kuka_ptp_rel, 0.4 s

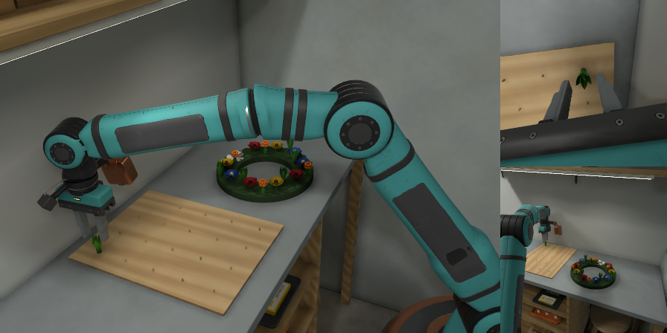R joints -33 31 69 0 80 106, 812 488 62, 0 0 -100, 96 29 0, 37. Camera 36 915 692, 53 -68 -51, -80 -60 -4

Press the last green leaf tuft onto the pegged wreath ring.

PTP_REL {A1 -0.01, A2 0.07, A3 0.57, A4 0.00, A5 -0.64, A6 0.01}
